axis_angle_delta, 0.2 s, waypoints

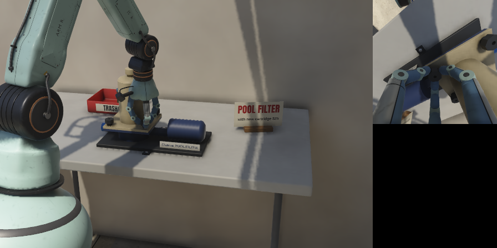R 407 -30 853, 10 7 -99, 75 65 12, 22, tips 0 -19 145, 16 9 146, -17 10 146. Base. Camera -736 -735 1389, 83 41 -38, 44 -90 -1

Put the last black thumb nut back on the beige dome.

position: 0.0 0.0 0.1; rotation: 0.59 -0.05 -0.81 0.3; gripper: 0.9; thumb: 0.0 -0.1 0.0; index: 0.1 0.0 0.0; middle: -0.1 0.1 0.0
base: 0.0 0.0 0.0
